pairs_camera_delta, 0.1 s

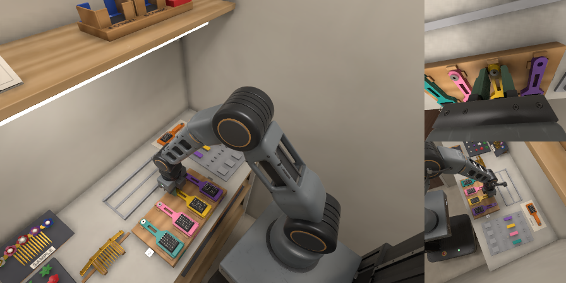R -141 178 801, -1 68 73, 56 -60 57, 24. Base. Camera 759, 1 -68 -73

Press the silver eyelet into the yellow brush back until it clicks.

position x=-3 y=-4 z=-1 grip=+5
